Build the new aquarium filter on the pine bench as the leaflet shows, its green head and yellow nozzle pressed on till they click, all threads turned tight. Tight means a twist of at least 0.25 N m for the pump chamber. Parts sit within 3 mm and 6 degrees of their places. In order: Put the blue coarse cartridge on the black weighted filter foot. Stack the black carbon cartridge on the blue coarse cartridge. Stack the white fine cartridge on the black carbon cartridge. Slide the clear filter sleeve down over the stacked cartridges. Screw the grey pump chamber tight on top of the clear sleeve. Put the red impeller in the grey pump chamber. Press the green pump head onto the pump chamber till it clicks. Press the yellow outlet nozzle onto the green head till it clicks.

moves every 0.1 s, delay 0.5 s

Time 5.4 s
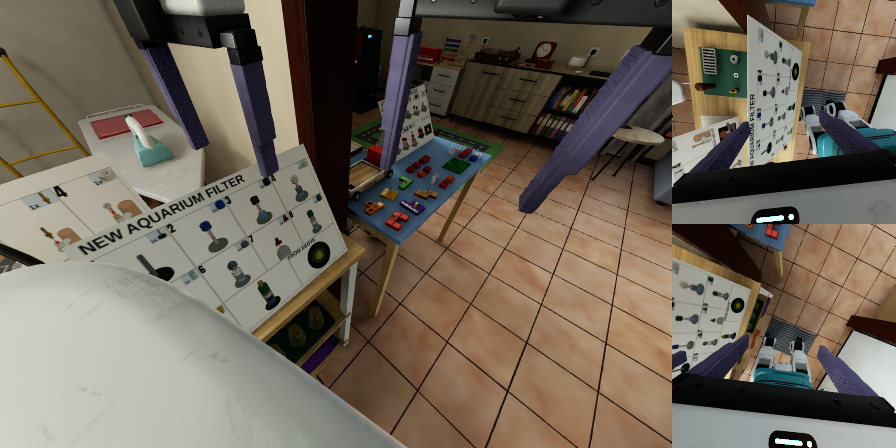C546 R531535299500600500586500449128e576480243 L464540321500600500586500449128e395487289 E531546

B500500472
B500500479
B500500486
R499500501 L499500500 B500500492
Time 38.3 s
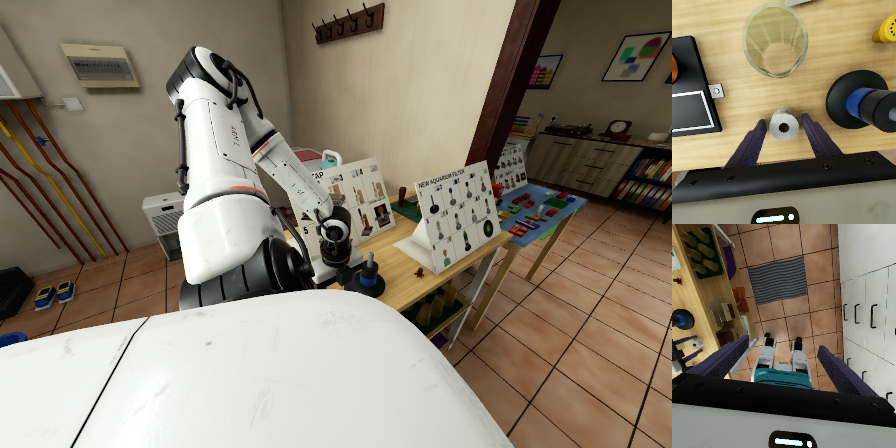C533 R571540255500600500524500403128e562485181 L500629347500600500583500556066e454502346 E577532

L500499500500500500493
L500499500500500500504
L500500500
hold
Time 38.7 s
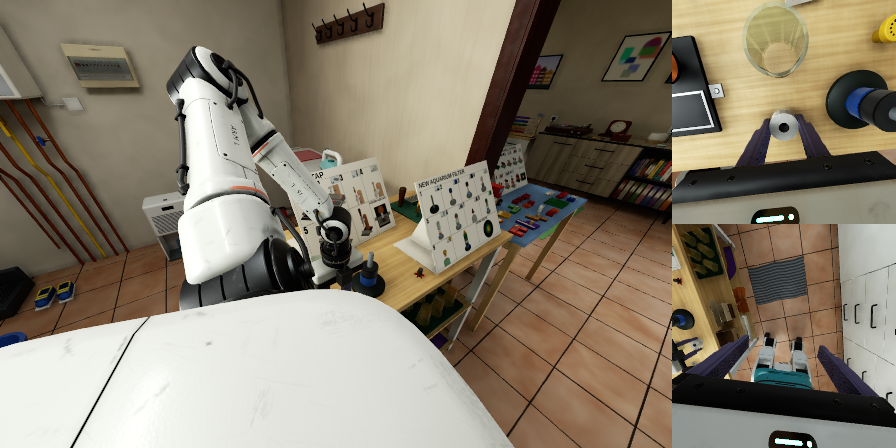C533 R571540255500600500524500403128e562485181 L500629347500600501583500556047e454502346 E577532

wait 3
L500494500500499500505
L500486500500498500500
L501473501500496500500
L502462501499493500500
L506456505499491500500
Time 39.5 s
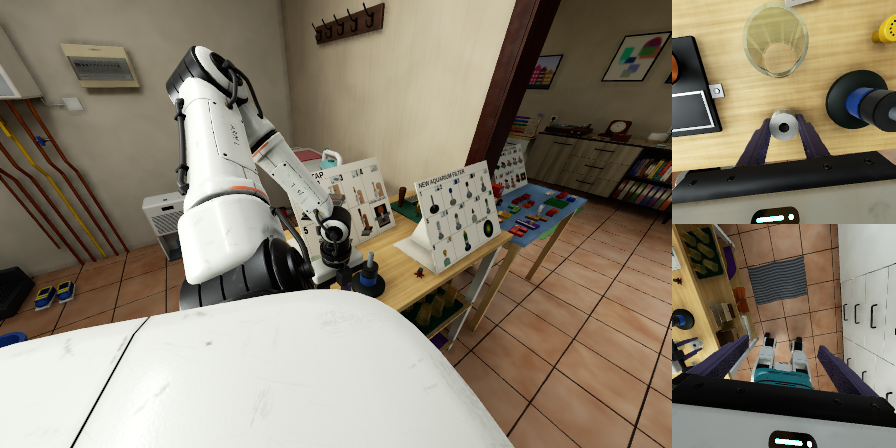C533 R571540255500600500524500403128e562485181 L500629347500600501583500556047e454502346 E577532

L511455510500491500500
L519459518500491500500
L526465524499490500500
L531472528499490500500
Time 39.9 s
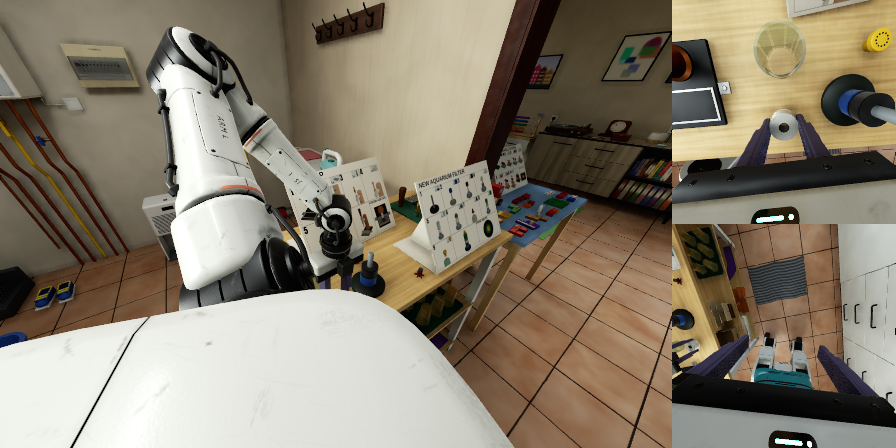C533 R571540255500600500524500403128e562485181 L500622347500600501581500559047e451498342 E577532

L533477530500491500500
L531487529500492500500
L528496526501494500500
L519504519501496499500
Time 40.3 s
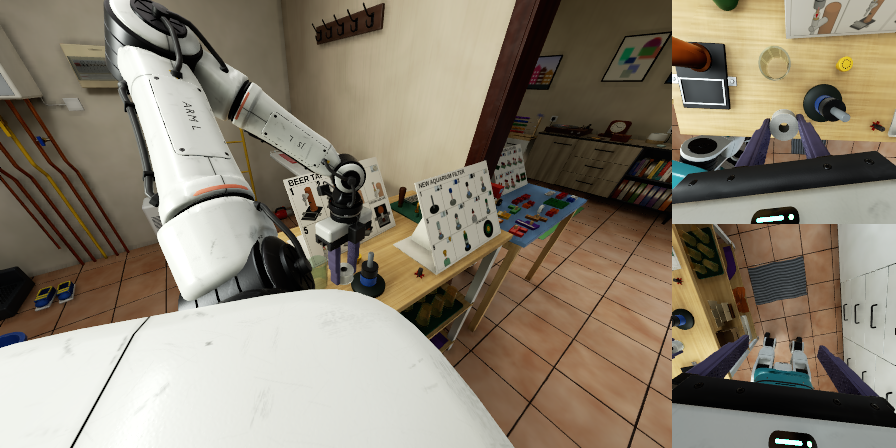C532 R571540255500600500524500403128e562485182 L505603352500600501572499569047e446493334 E577532

L511508511
L505506505
hold
hold
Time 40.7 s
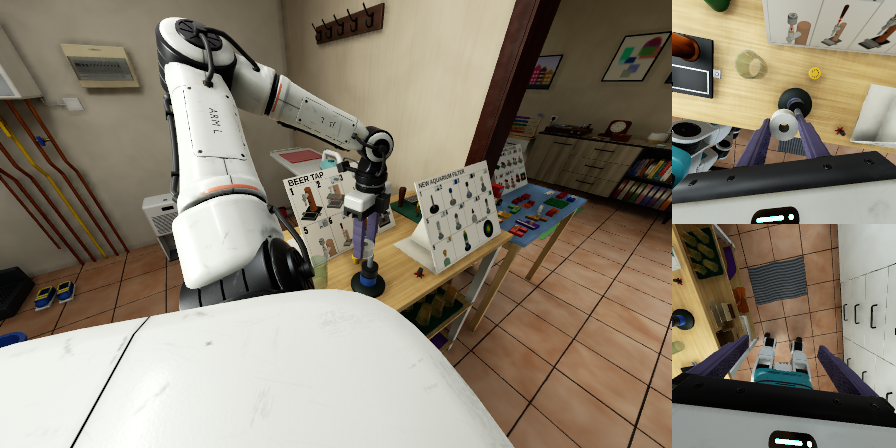C532 R571540255500600500524500403128e562485181 L520593365499600499561501579047e454496341 E577532

hold
hold
hold
hold
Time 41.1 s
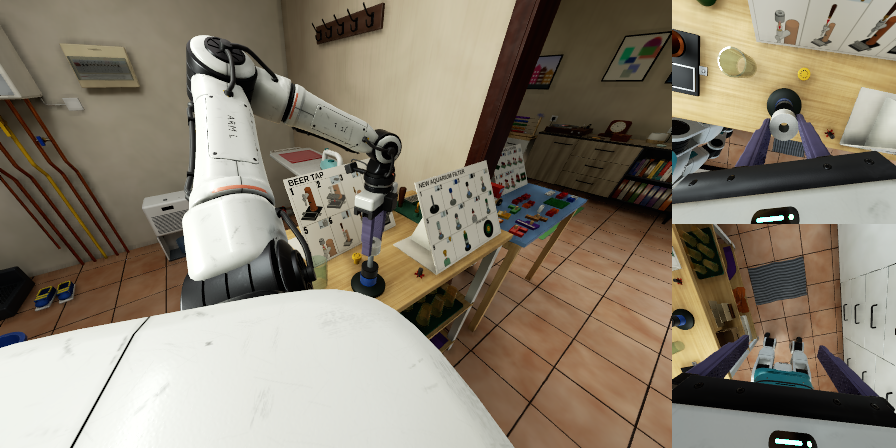C533 R571540255500600500524500403128e562485181 L525595370500600500559500581047e459499346 E577532

L499503500
L499507500
L500511500
L500514500
L500521500
L500527499
L500523500
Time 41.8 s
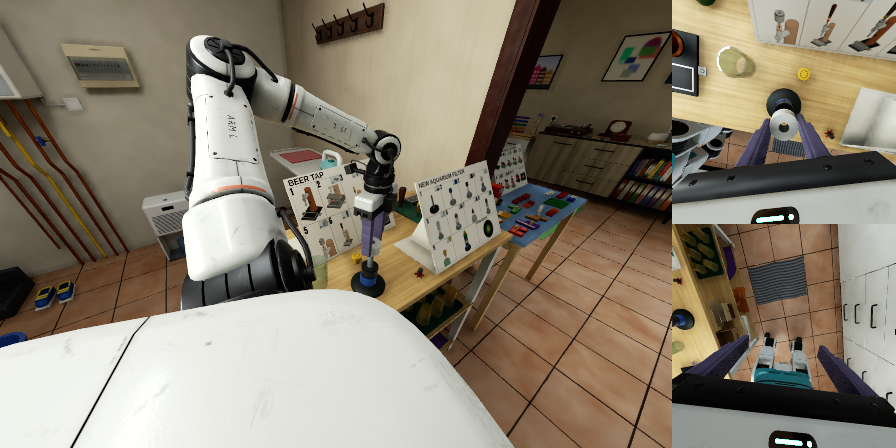C532 R571540255500600500524500403128e562485181 L524596370500600500559499581047e459499346 E577532

L500514500
L500506500
hold
hold
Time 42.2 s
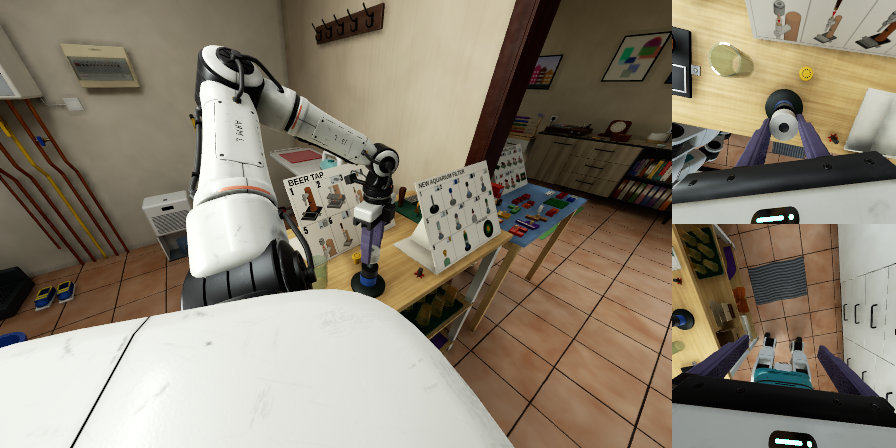C532 R571540255500600500524500403128e562485181 L524602370500600500559500581047e460502348 E577532

L500500500500500500516
hold
hold
hold
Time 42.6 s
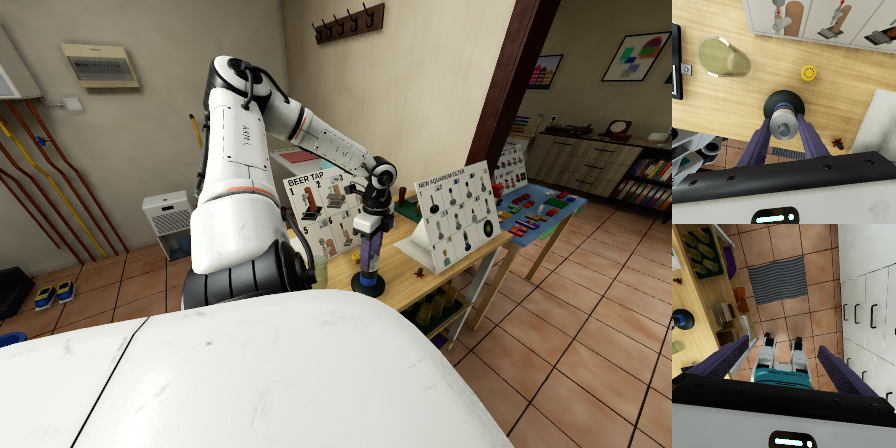C532 R571540255500600500524500403128e562485181 L524609370500600500559500581047e462504350 E577532

hold
hold
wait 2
L500493500
L499485500
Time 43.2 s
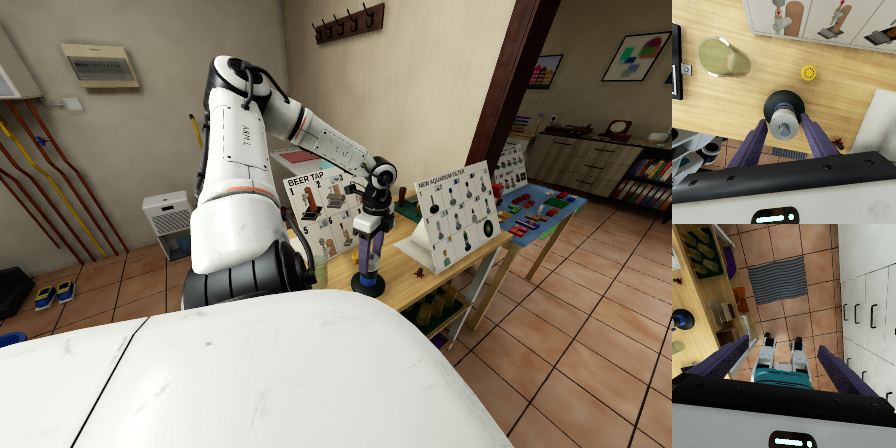C533 R571540255500600500524500403128e562485181 L524609369500600500559500581063e462504350 E577532

L494472500
L486464500500500501513
L472471500
L459485501
L452500501e471489475
L450510501e474493477
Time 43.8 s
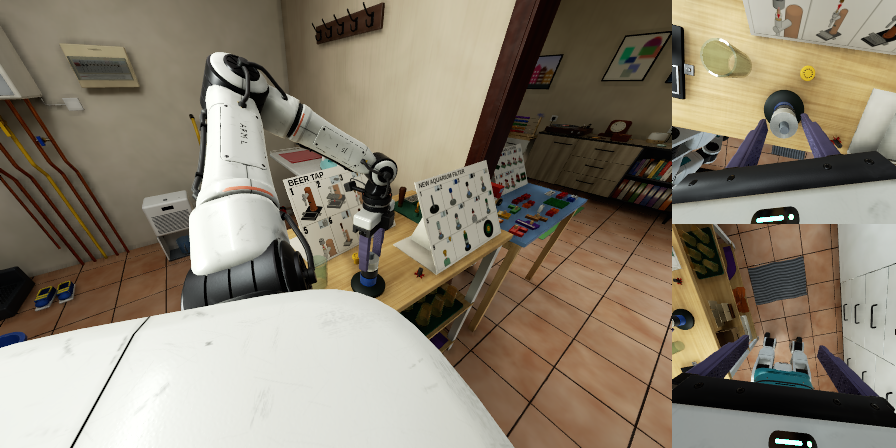C533 R571540255500600500524500403128e562485181 L524606369500600500559499581063e461503349 E577532

L452514501e477496480
L457514501
L468511501
L480506500
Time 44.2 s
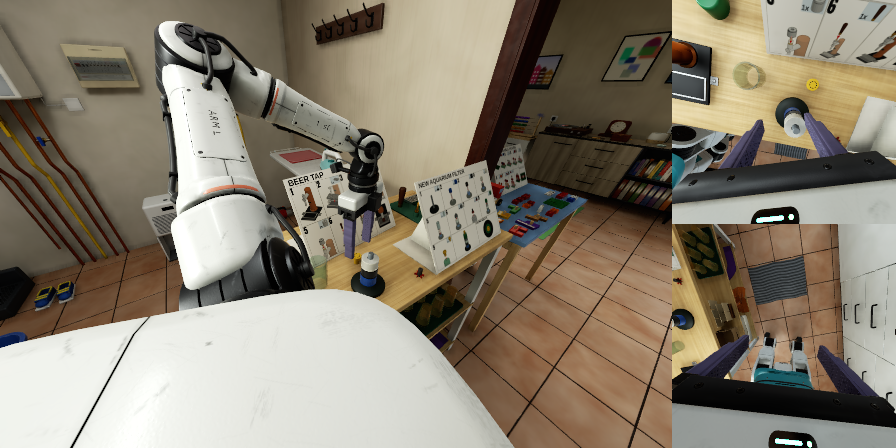C532 R571540255500600500524500403128e562485182 L515595370500600501559499581075e451496340 E577532

L491503500
hold
L500500500
hold
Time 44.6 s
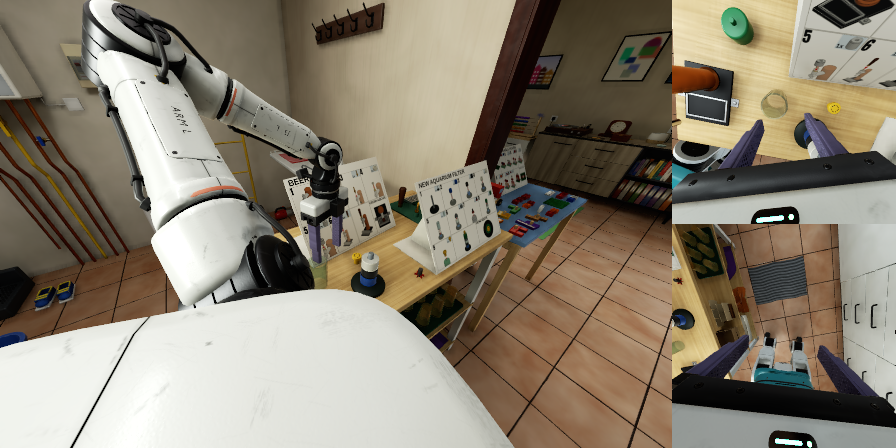C532 R571540255500600500524500403128e562485181 L492600370500600500559499581076e440494331 E577532

hold
hold
hold
L500506500
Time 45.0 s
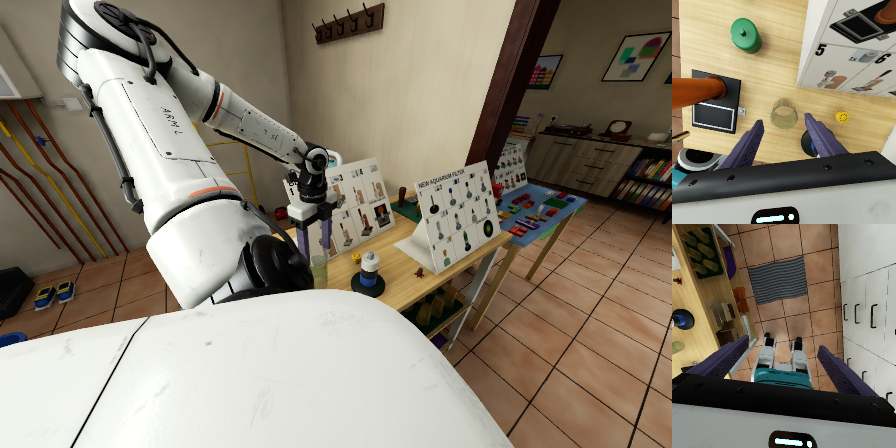C532 R571540255500600500524500403128e562485181 L487602370500600500559500581076e438494329 E577532

L500514500
L500522500
L500527500
L500524500
L500516500
L500507500
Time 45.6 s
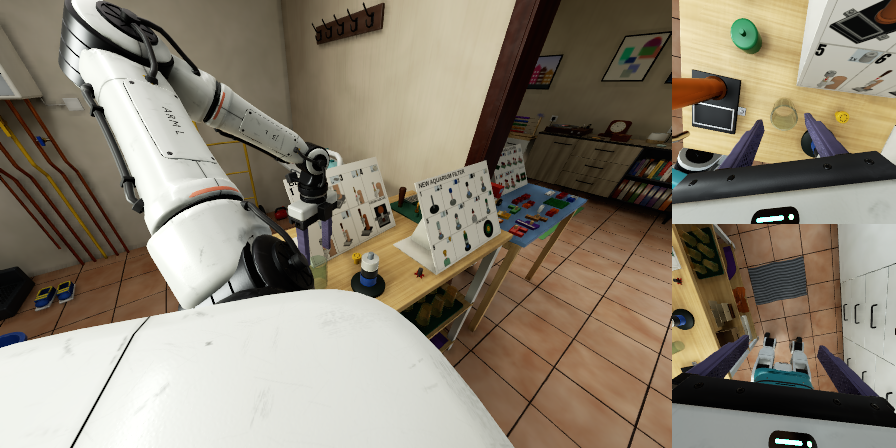C532 R571540255500600500524500403128e562485181 L487602370500600500559500581076e439494329 E577532

L500502500
hold
L500500500500500499475
hold
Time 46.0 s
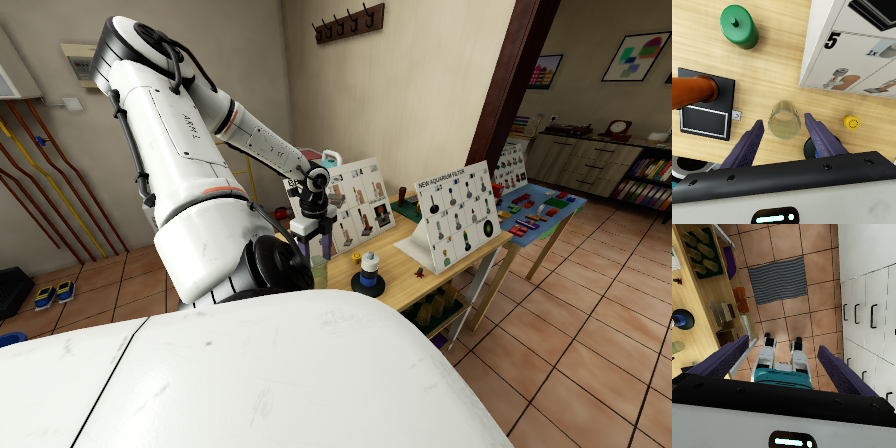C533 R571540255500600500524500403128e562485181 L487613370499600500559500581076e441497334 E577532

hold
hold
hold
hold
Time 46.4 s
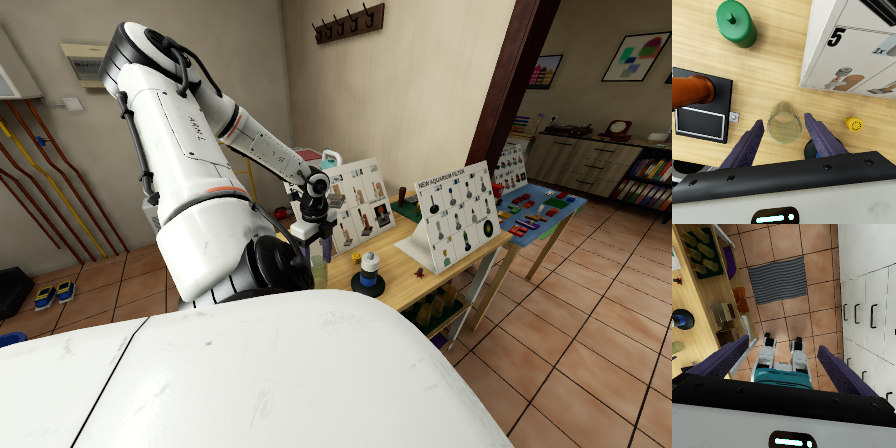C533 R571540255500600500524500403128e562485181 L487615370500600500559500581076e442498336 E577532

hold
hold
L500500500500500501493
L500500500500500501504
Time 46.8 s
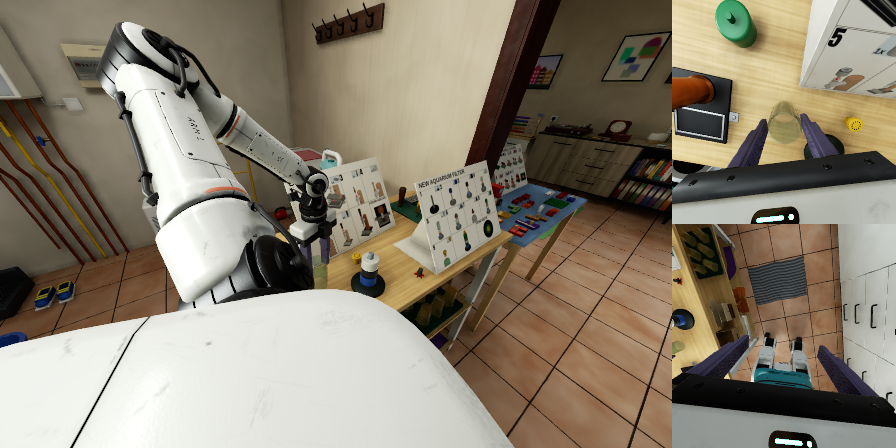C533 R571540255500600500524500403128e562485181 L487615370500600500559499581056e441498335 E577532

hold
hold
hold
hold
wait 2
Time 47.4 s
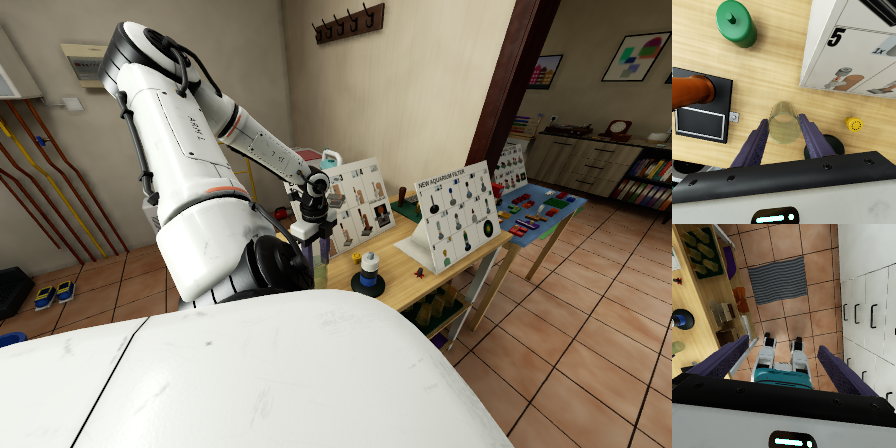C533 R571540255500600500524500403128e562485181 L487615370500600500559500581056e442498335 E577532

L500494500500499500505
L500485500500498500500
L501471500500498500500
L504460500500497500500
L513454500499496500500e491495487
L522454499499495500500e489508497
L531461499499495500500e493518511
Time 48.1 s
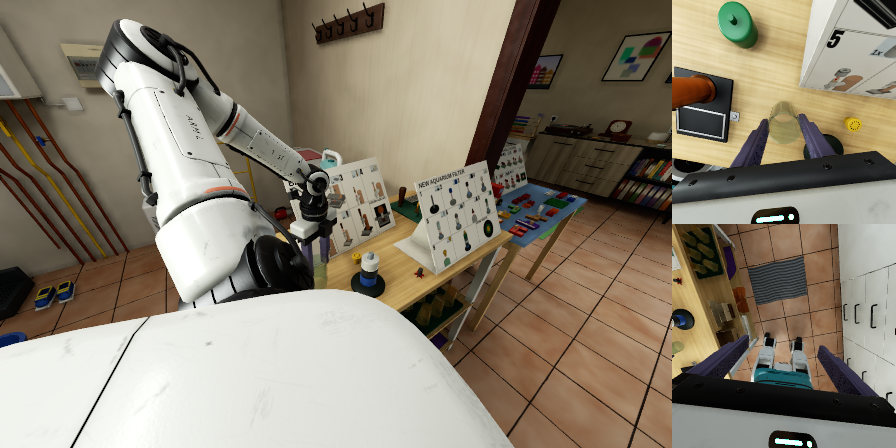C533 R571540255500600500524500403128e562485181 L487613370500600500558500581056e441498335 E577532

L539467500500495500500e505517521
L546473500500495500500
L548479499500496500500
L547488499500496499500
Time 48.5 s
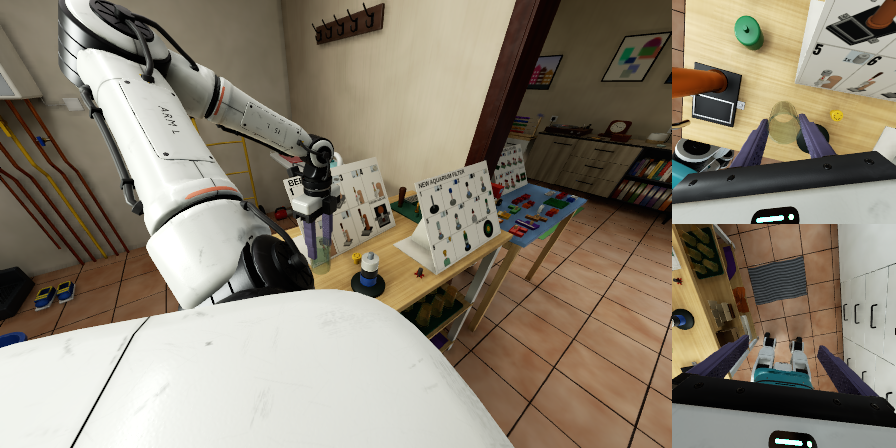C532 R571540255500600500524500403128e562485182 L491595370500600500554500584056e438494329 E577532

L542496499500497499500
L529504500500498499500
L517508500
L507506500
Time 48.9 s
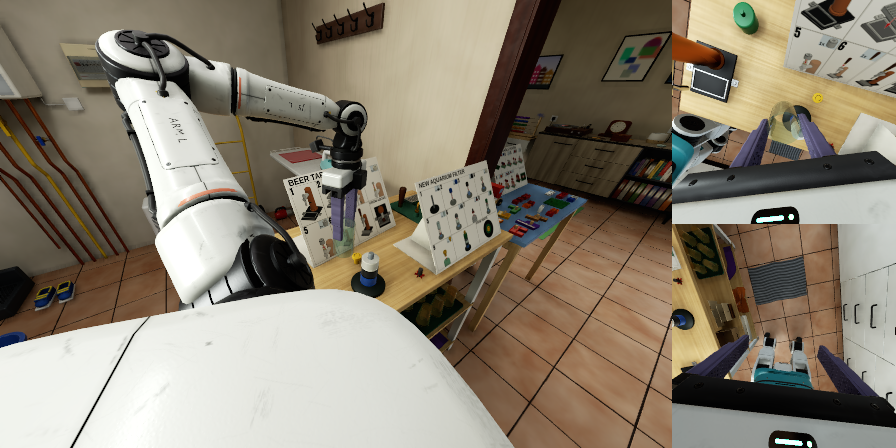C533 R571540255500600500524500403128e562485181 L508581370499600500547500588056e441499335 E577532

L502502500
hold
L500500500
hold
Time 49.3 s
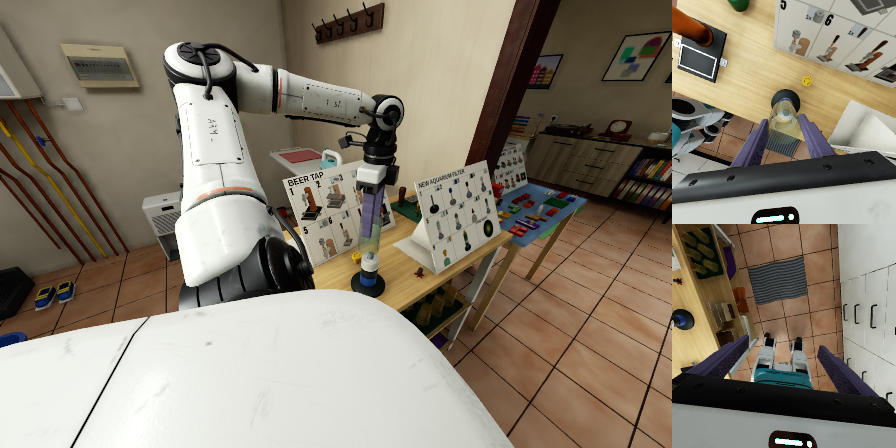C533 R571540255500600500524500403128e562485181 L523580369499600500544500590056e453501344 E577532

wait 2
L500506500
L500512500
L500515500
L499514500
L500513500
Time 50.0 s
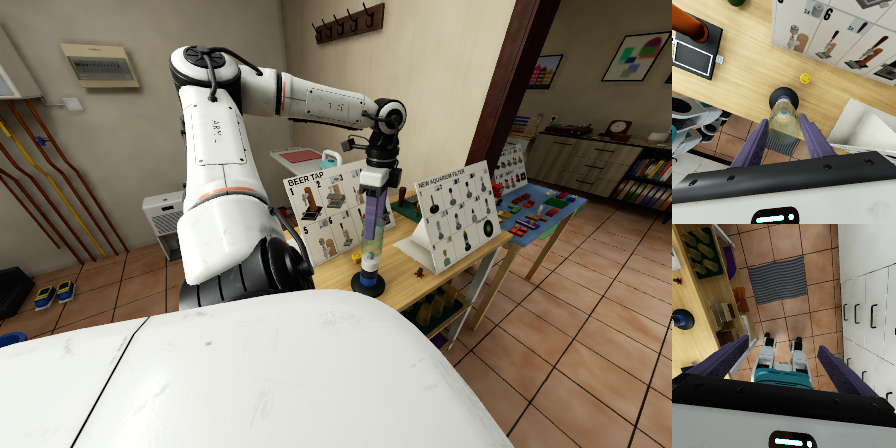C533 R571540255500600500524500403128e562485181 L524581370500600500544500590056e454502346 E577532

L500513500
L500518500
L500524500
L500527500
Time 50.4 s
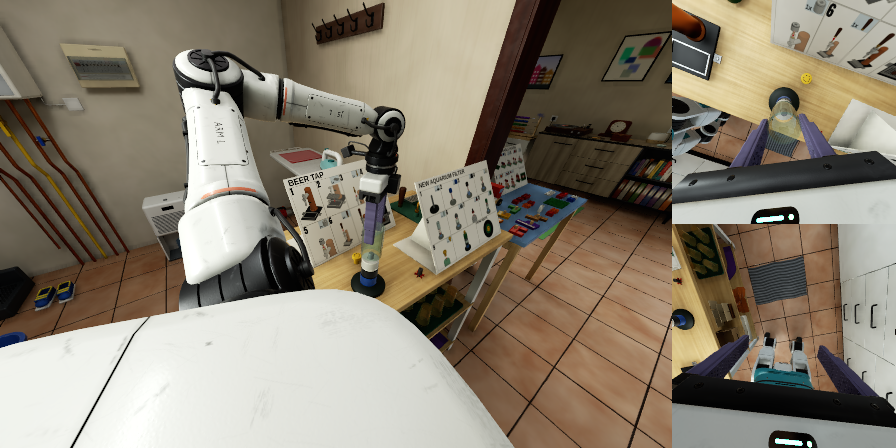C533 R571540255500600500524500403128e562485181 L524585370500600500544500590056e455503346 E577532

L500528500
L500529500
L500526500
L500519500
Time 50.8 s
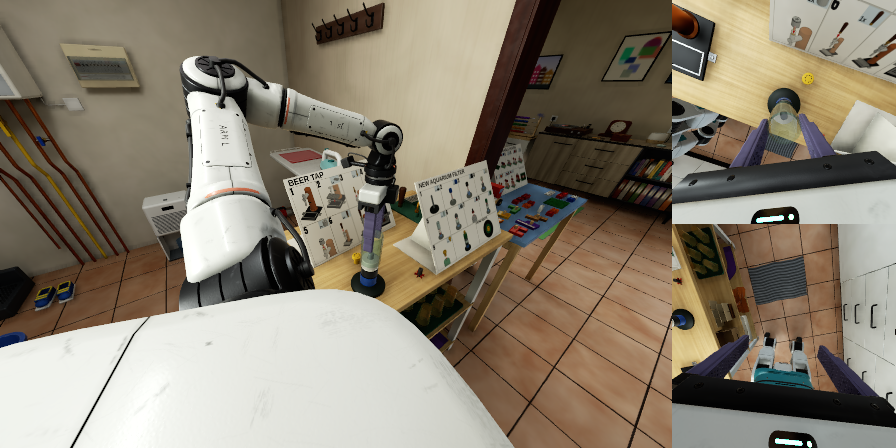C532 R571540255500600500524500403128e562485181 L524592370500600500544500590056e455505348 E577532

L500511500
L500505500
hold
hold
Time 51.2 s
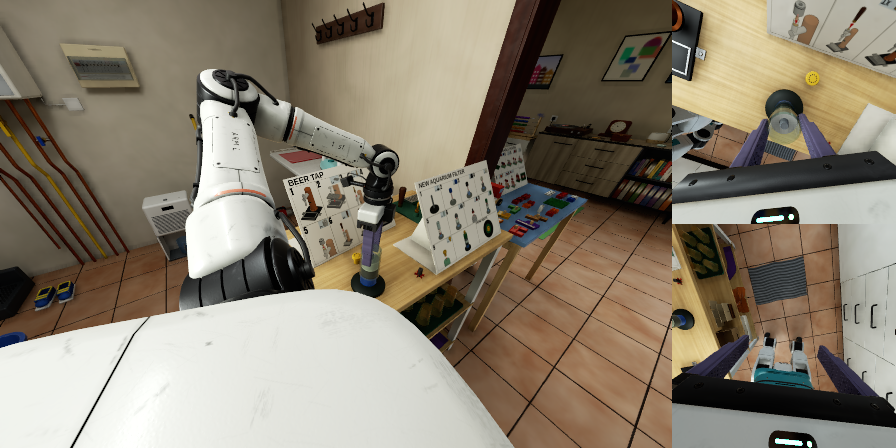C533 R571540255500600500524500403128e562485181 L524604369500600500544500590056e457508351 E577532

L500500500500500500516
hold
hold
hold
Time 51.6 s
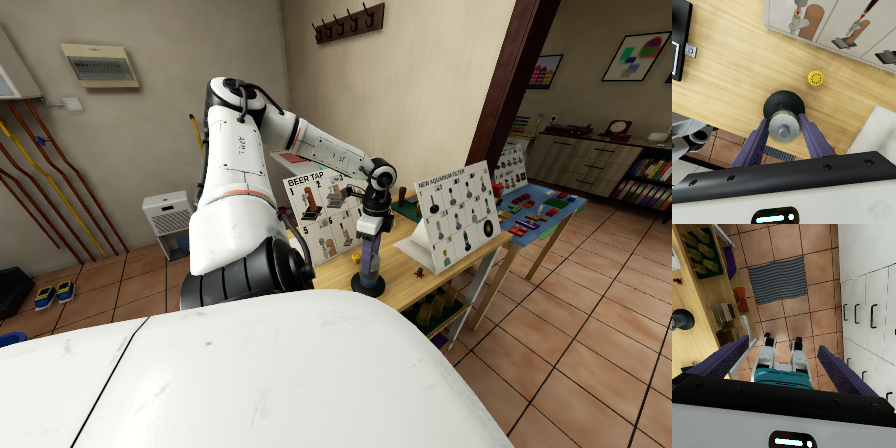C533 R571540255500600500524500403128e562485181 L524610369500600500544500590056e459511352 E577532

hold
hold
hold
hold
L500493500500499500500
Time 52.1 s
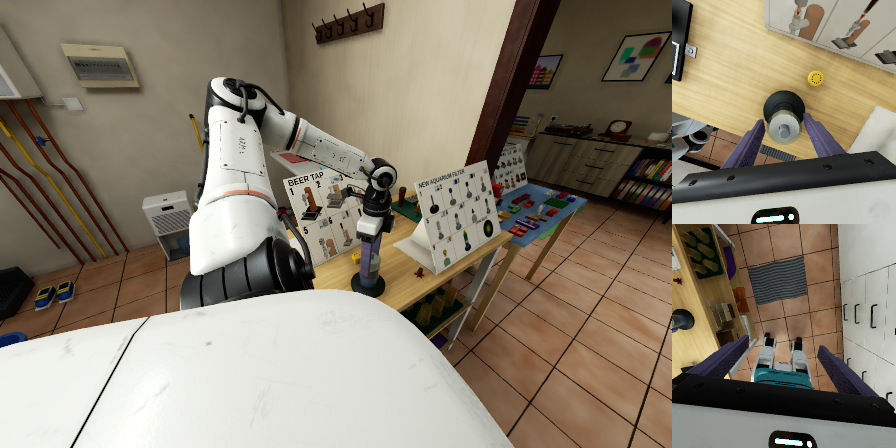C533 R571540255500600500524500403128e562485181 L524610369500600500544500590072e459511352 E577532

L499484501500498500504
L493471502500497500500
L485461505500494500500
L472463509499490500500
L460470513499487500500
L453477515500486500500
L450482516500486500500
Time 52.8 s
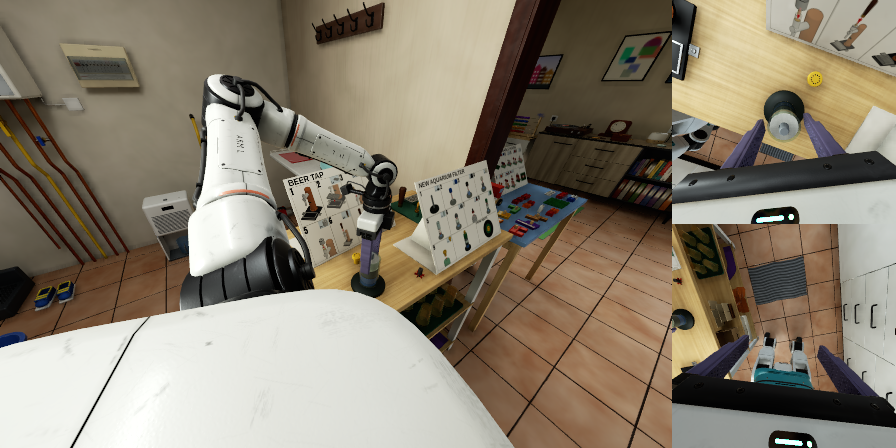C533 R571540255500600500524500403128e562485181 L524607370500600500542500591072e458509351 E577532

L449485517500487501500
L449485517500487501500
L449485516500487501500e476505482
L449485517500487501500e476510485
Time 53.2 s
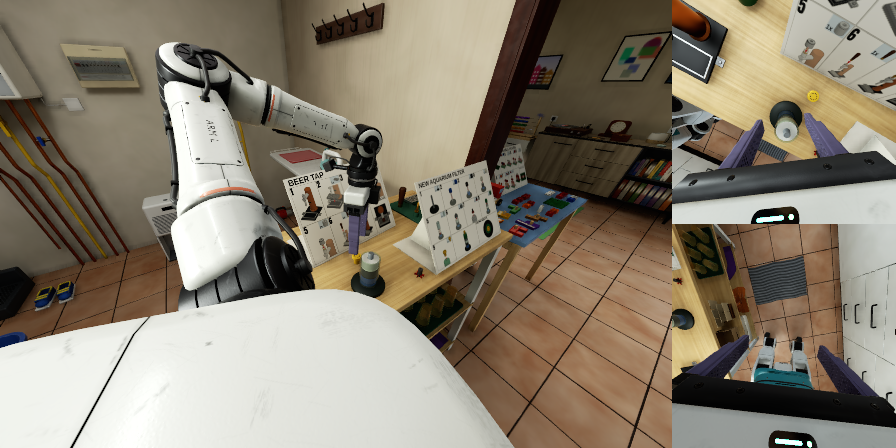C532 R571540255500600500524500403128e562485181 L513592373500600500529500596076e449500342 E577532

L449486517500486501500e479513488
L449487517500486501500e483511489
L449492517500486501500
L448499518500485501500
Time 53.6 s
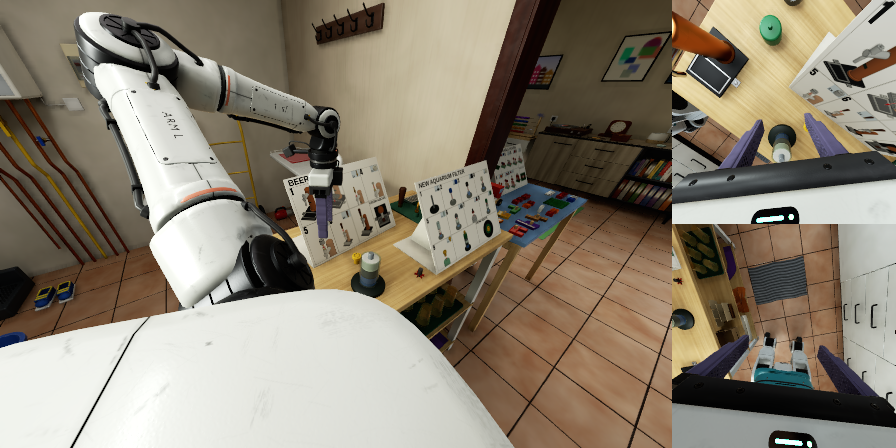C533 R571540255500600500524500403128e562485181 L490584381501600500509500600076e438496330 E577532

L450510518500486501500
L453519518500488501500
L458529517501490501500
L463538515501492501500
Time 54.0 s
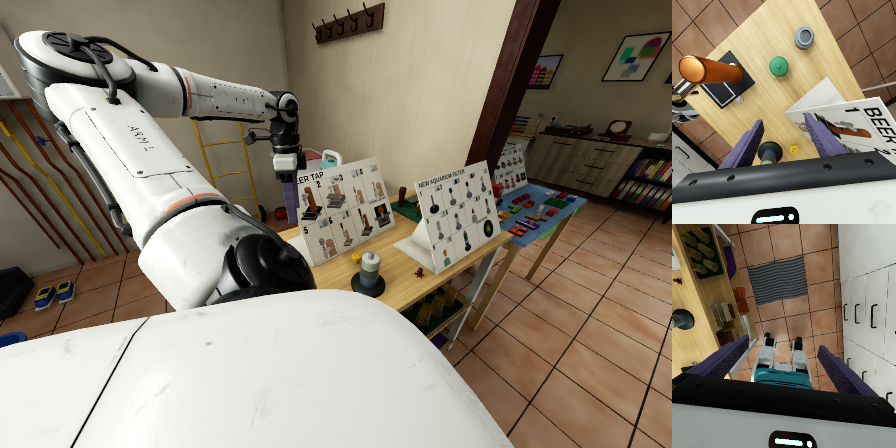C533 R571540255500600500524500403128e562485181 L468578388501600500488500599076e428501324 E577532

L469543514500493501500
L473546513500494501500
L476546512501494501500
L479541511501495501500
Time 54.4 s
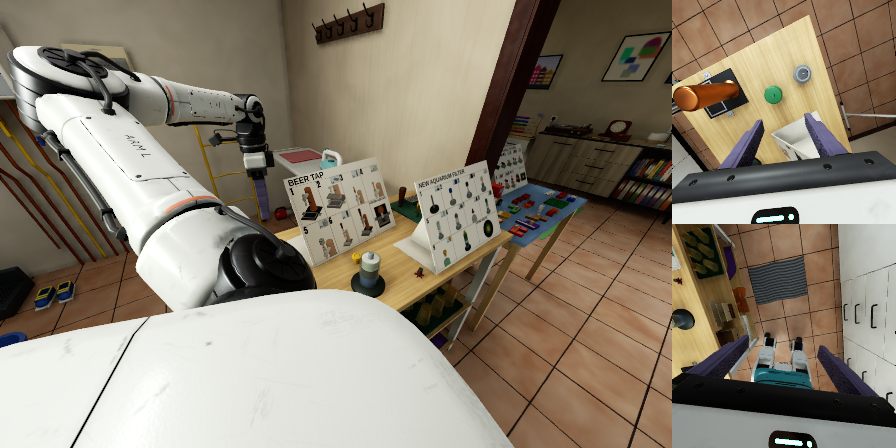C532 R571540255500600500524500403128e562485181 L448580394501600499470501595076e425505324 E577532

L484530508501496500500
L490519505
L496509502501499501500
hold
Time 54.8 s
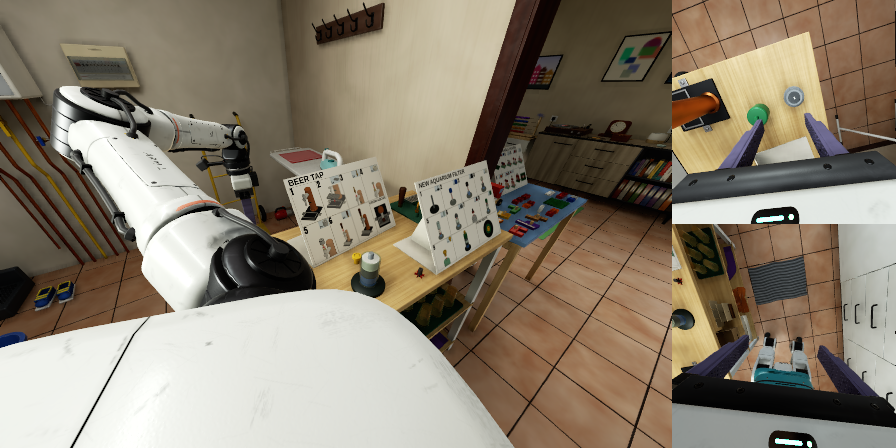C533 R571540255500600500524500403128e562485181 L431600401501600499457501590076e424515329 E577532

hold
hold
hold
hold
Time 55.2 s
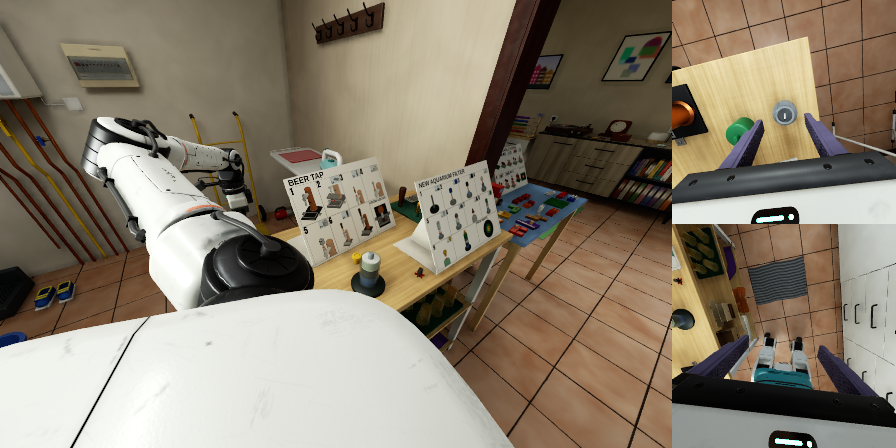C533 R571540255500600500524500403128e562485181 L424613404501600500452501588076e424523333 E577532

hold
L500507500
L500515501
L500525501
L500530500
L500526500
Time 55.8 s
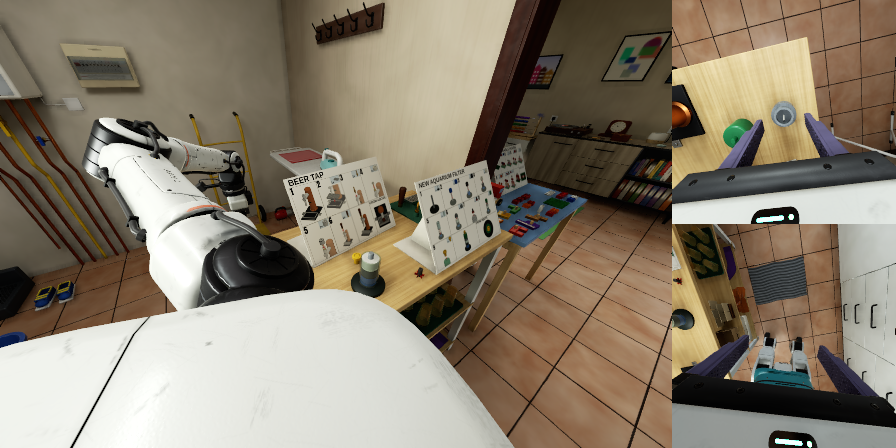C533 R571540255500600500524500403128e562485181 L424614405500600500451500587076e424523333 E577532

L500519500
L500510500
hold
hold
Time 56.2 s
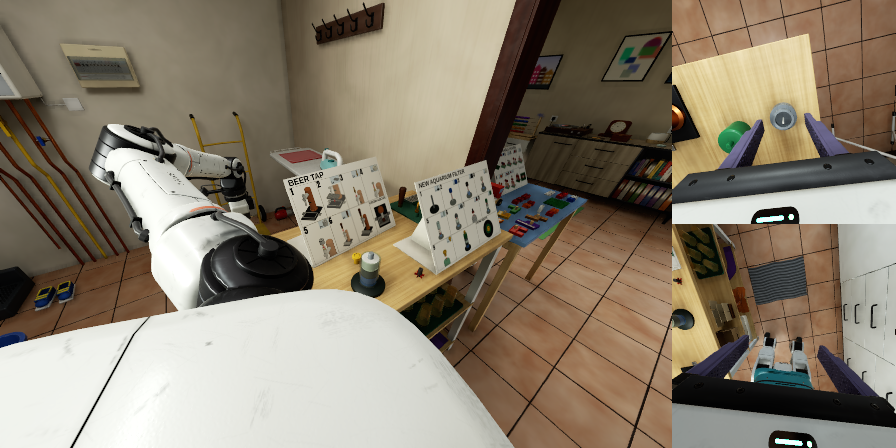C532 R571540255500600500524500403128e562485181 L424620405500600500451500587076e424526335 E577532

L500499500500500500460
L500500500500500500460
L500500500500500500460
hold
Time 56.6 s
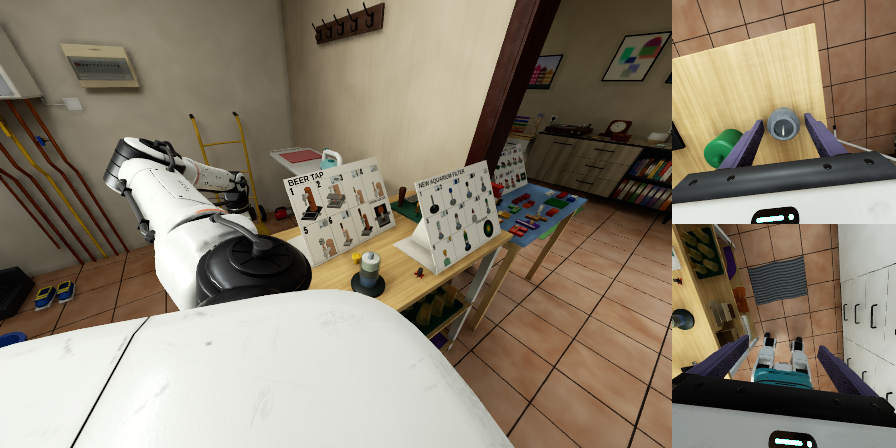C533 R571540255500600500524500403128e562485181 L424629405500600500451500587076e425530336 E577532

hold
L500500500500500500460
L500500500500500500490
L500500500500500500490
L500500500500500500490
hold
